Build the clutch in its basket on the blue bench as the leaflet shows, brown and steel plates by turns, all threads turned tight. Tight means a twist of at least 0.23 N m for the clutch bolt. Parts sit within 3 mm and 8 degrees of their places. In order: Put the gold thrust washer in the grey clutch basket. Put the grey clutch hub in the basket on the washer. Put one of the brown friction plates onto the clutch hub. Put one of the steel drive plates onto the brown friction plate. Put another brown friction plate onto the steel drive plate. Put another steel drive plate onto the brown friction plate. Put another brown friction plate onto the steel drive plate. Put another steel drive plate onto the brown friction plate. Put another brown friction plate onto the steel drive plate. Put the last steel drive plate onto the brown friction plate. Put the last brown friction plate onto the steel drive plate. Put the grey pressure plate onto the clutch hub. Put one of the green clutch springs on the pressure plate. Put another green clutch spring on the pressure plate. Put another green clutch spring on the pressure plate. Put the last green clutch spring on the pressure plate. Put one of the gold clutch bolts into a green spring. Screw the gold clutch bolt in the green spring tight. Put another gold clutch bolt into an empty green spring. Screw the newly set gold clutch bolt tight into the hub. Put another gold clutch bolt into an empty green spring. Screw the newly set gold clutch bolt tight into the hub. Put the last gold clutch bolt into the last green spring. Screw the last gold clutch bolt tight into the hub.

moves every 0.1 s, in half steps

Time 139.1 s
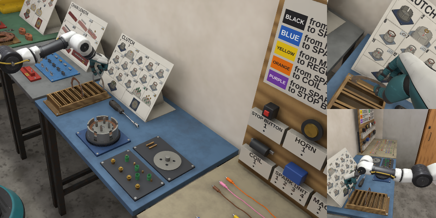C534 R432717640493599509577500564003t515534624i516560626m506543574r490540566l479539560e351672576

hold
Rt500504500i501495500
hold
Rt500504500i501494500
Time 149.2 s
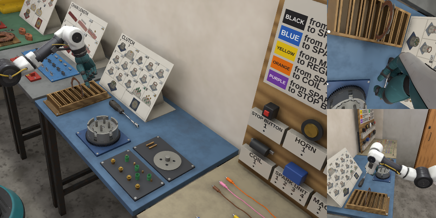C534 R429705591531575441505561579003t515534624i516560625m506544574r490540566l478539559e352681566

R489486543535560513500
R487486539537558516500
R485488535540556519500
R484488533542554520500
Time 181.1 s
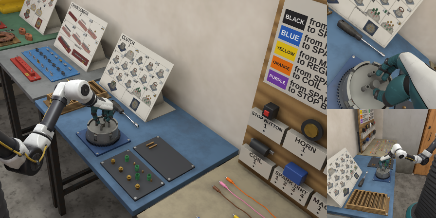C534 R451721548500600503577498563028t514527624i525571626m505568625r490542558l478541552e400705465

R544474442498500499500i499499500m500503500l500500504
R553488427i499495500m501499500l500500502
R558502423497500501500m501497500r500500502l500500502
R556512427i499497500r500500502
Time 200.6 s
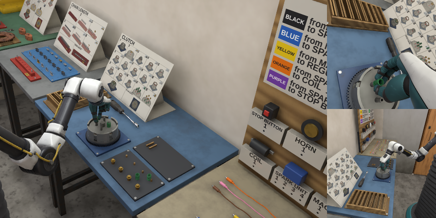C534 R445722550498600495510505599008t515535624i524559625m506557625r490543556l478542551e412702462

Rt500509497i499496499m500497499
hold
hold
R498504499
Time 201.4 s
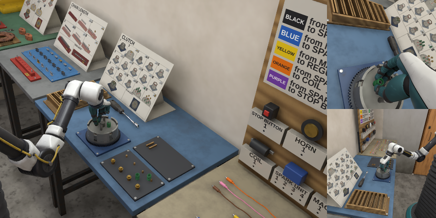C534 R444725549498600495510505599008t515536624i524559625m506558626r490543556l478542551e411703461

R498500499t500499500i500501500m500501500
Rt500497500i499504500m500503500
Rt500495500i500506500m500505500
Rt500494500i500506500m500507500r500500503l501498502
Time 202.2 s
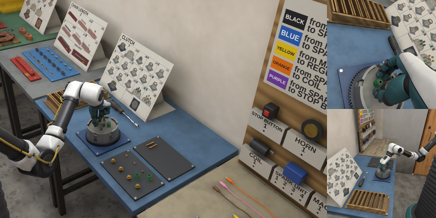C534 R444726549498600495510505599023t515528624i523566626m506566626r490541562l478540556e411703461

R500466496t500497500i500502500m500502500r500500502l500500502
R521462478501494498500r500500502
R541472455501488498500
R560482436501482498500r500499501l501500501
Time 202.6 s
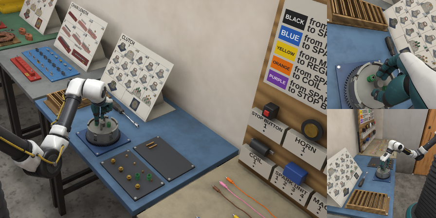C534 R449720545500600495506505600027t515526624i523568626m506568626r490541565l478539559e418701457

R569490428502480501500r500499501
R571498422502480501500r500499501
R568504420502480501500
R561512418502480501500
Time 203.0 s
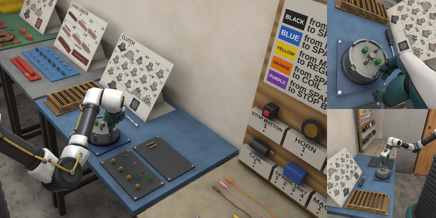C534 R464720529500600496491504600028t515525624i523568626m506568626r490540566l479539559e439691436

R558518416503480499500
R555522417503480499500
R555524417502480501500
R556524415502480501500
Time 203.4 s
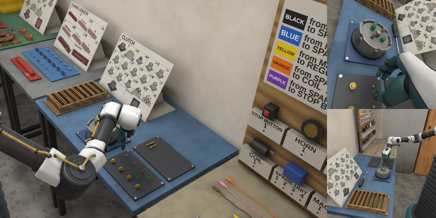C534 R477725512501600498476502597028t515525624i523568626m506568626r490540566l479539559e452671417

R555524417502480501500
R554522418502480501500
R550522421502480501500
R539516439500484500500
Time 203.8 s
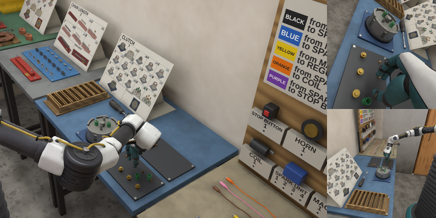C534 R489730495501600500462501593028t515525624i523568626m506568626r490540566l479539559e458655411

R524510458500490500500
R508502479
hold
hold
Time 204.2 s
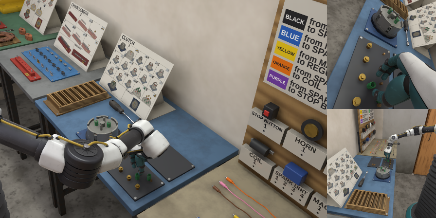C534 R492732489501600500458500591028t515525624i523568626m506568626r490540566l479539559e458653411

hold
hold
R498508499
R498518499
R497528501
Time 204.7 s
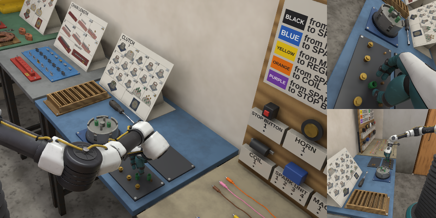C534 R493734489500600500458500591028t515525624i523568626m506568626r490540566l479539559e457657411

R496530502t500501500i500499500m500499500
R496526502500500500500t501505499i500497499m500497499r500500499
R497516501t500504500i500497500r500500501
R497506501t500504499i500498499r500501500
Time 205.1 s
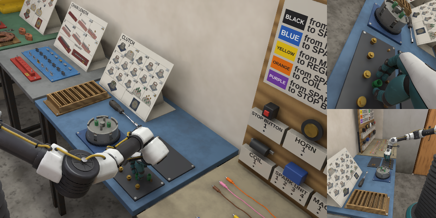C534 R492740489500600500458500591022t515529624i523565625m506566625r490540566l479539559e455664413

Rt500501500i500499500m500499500r500500501
Rt500502500i500499500m500498500r500500499
Rt500502501i500497501m500496501r499500500
Rt500503500i500496500m500496500
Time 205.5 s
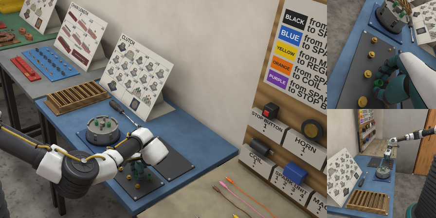C534 R492740489500600500458500591018t515531624i523564625m506563625r490540566l479540559e454665413

Rt500504500i500495500m500495500
Rt500504500i500494500m500495500
Rm500495500r501500500
Rt500501500i500499500m500499500
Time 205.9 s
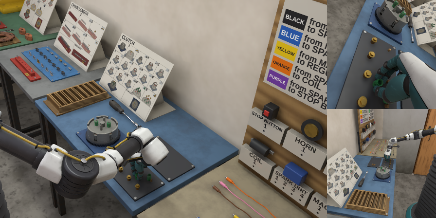C534 R492740489500600500458500591011t515533625i524559626m506558626r490540566l479540560e454665413

Rt500506498i500498499m500499499r500500499l500500499
R498498499t501510497i499497498m500497498r500500497l500500497
Rt501509497i499496498
Rt501509497i499494498m500495498r500500497l501500497
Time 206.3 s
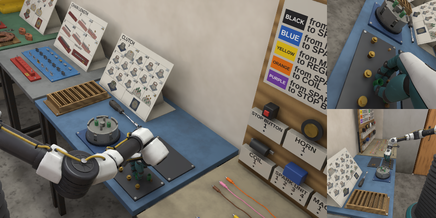C534 R493740489500600500458500591009t515535624i524559625m506558625r490540563l479540557e454665413

Rt501508498r500500497l501501498
Rl501501498
Rr500500497l500500498
R497494501
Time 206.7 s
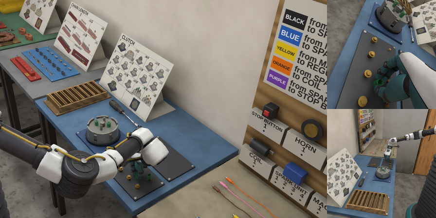C534 R493740489500600500458500591008t515535624i524558625m506557625r490540560l479540554e454665413

R497478501r500501497l500500498
R497460501
R495450511501510498500
R490452527499522497500r499501498l500501498
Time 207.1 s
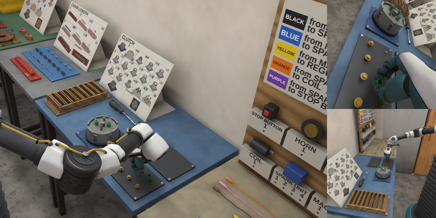C534 R492734490501600500461500592008t515535624i524558625m506557625r490541558l479540553e457657411

R487464544499534497500
R483476556500542496500
R480482561502546494500t502509498r500502499l500501500
R479480563502546494500
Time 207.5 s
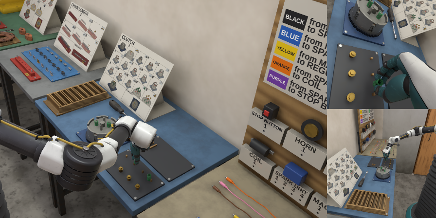C534 R490729501504600499488502599008t515535624i524558625m506557625r490542556l478542551e457656410

R481480564502546494500
R481482564500548493500
R471482564500552493500
R458480566498558492500
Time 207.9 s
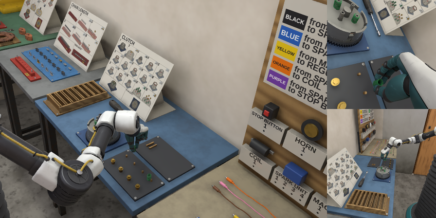C534 R486725514507600497523501597008t515535625i524558625m506557625r490543556l478542551e448678417

R450478563496560491500
R441476562496562491500
R435476561494564491500
R433478564493568493500
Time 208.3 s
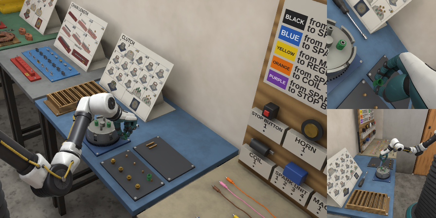C534 R475721526510599492563500578008t515535625i524558625m506557625r490543556l478542551e425701442

R432480573492570495500
R435484577490570496500
R441488578488568497500
R446490577488564497500
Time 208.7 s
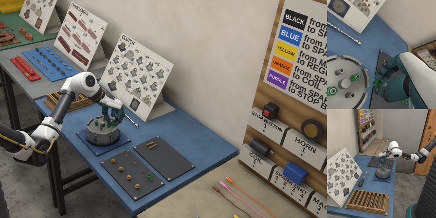C534 R462718542506598482593501537008t515535625i524558625m506557625r490543556l478542551e402699475

R453490570490558496500
R459490561495550497500
R467492552495544497500
R474500538496532500500
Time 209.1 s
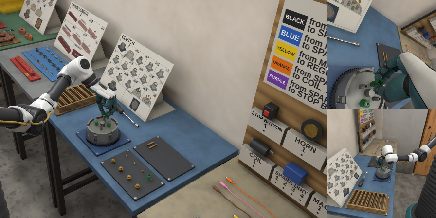C534 R454717555500597475600500499008t516535625i524558625m506557625r490543556l478542551e396683495

R483506520498520499500
R491506506
R497500501500502500500
hold
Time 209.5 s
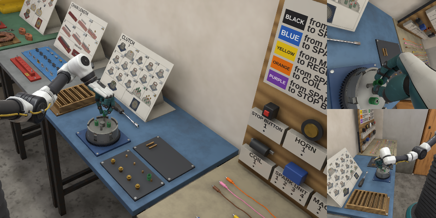C534 R452718558498597474600500490008t516535625i524558625m506557625r490543556l478542551e396677499

R497496498
hold
R497502498501500503500
R498506496502502504500t502509497m500497499
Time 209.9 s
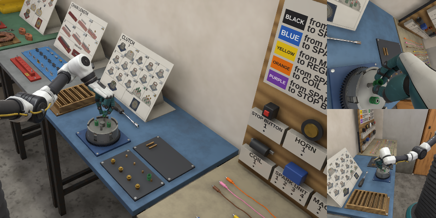C534 R451719558496597474599501490008t516535625i524558625m506557625r490543556l478542551e396677499

R498506496502502504500
hold
R498500496
R496498495503500499500
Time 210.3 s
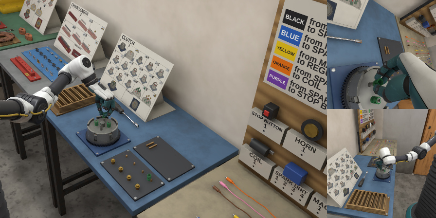C534 R452720557495597475599503489007t516536624i524558625m506557625r490543556l478542551e396677498

R495498492510500499500
R495496490518500497500
R496498488521500497500
R498498489523500498500
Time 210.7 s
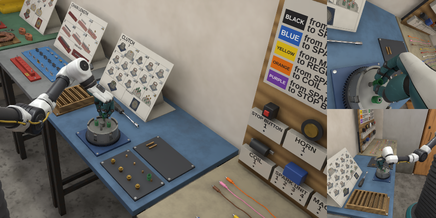C534 R451720556496599488599503490007t516536624i524558625m506557625r490543556l478542551e395685493

R498498492525500497500
R497500493523500498500t500509497
R496502495513500499500
R497500498
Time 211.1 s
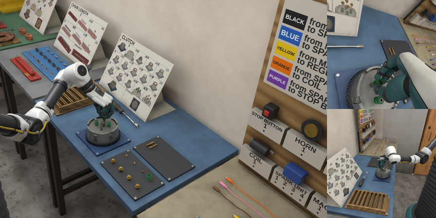C534 R451721556497600501599503490007t516536624i524558625m506557625r490543556l478542551e394691487

R497500501
hold
hold
R497496498
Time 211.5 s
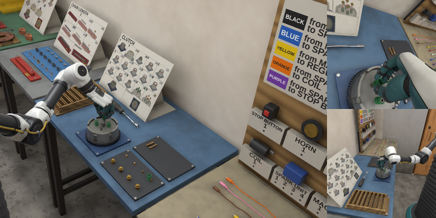C534 R451721556497600500599503490007t516536624i524558625m506557625r490543556l478542551e394691487

R497502498
R497510498
R498516499
R498514499t501506498i499496499m500498499
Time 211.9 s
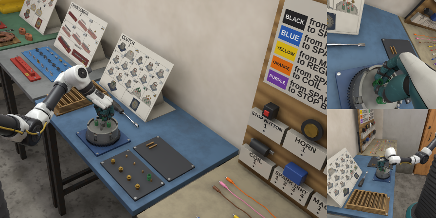C534 R451724556497600500599503490007t516536624i524558625m506557625r490543556l478542551e394692487

R498508499t500502500i500499500m500499500
R497500498t500499500i500501500m500501500
Rt500497500i500503500m500503500
Rt500495500i500505500m500505500
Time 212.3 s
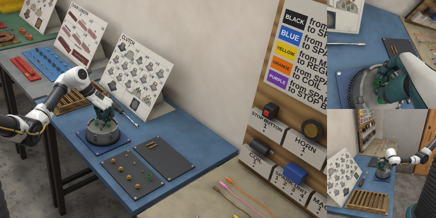C534 R451725556497600500599503490012t516533624i524561626m506560625r490543556l478542551e394692486

Rt500494500i500507500m500508500r500498504l501498503
Rt500496500i499504500m500505500l500499503
Rr500498507l500499504
R498494499r500500504l500499502
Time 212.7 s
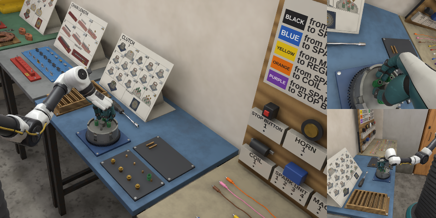C534 R451725556497600500599503490022t515528624i524566626m506565626r490541562l478541555e394692486

R498478499r500500504l500500502
R503464492t500497500i500503500m500503500r500500502l501498503
R517464466501500498500r500500502
R535476437r500500502l501499503
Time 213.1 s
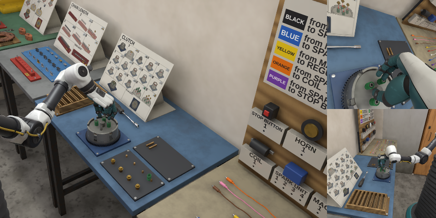C534 R454720551498600501599502490027t515526624i523568626m506568626r490541565l479539558e395693485

R549486412
R556492405r500499501
R558502404498500499500
R561508408
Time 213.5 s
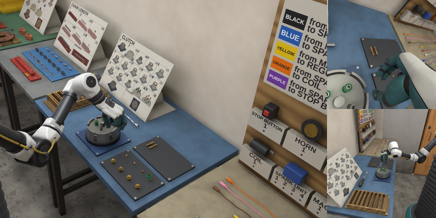C534 R466720532498600501600502490028t515526624i523569626m506568626r490540566l479539559e405700471

R566514411
R569518414
R568522415499500497500
R567522417
